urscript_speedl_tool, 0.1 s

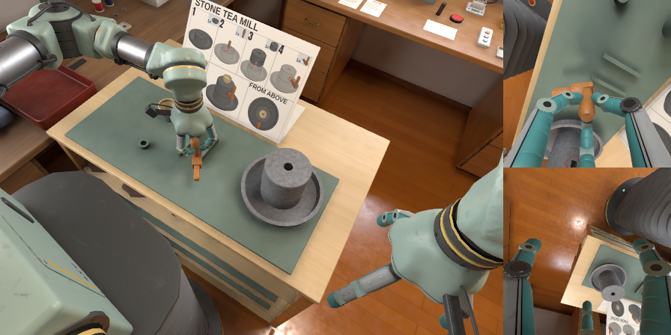R 211 399 92, 0 100 0, -77 0 64, 142, tips 0 -82 147, 71 41 147, -71 41 147. L -102 622 461, 0 100 0, -45 0 89, 14, tips 0 15 145, 13 -8 146, -13 -8 146. Base. Camera 1525, 6 84 54, 100 -7 0

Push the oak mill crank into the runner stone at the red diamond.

speedl(in_tool([0.000, 0.000, 0.000, 0.00, 0.00, 0.00]), a=5) # right
rq_move(0) # right
set_thumb([0.000, 0.000, 0.000]) # right
set_index([0.000, 0.000, 0.000]) # right
set_middle([0.000, 0.000, 0.000]) # right
speedl(in_tool([-0.079, -0.043, -0.056, 0.01, 0.01, -1.09]), a=5) # left
rq_move(207) # left
set_thumb([0.000, 0.000, 0.000]) # left
set_index([0.000, 0.000, 0.000]) # left
set_middle([0.000, 0.000, 0.000]) # left
set_base([0.000, 0.000, 0.00])
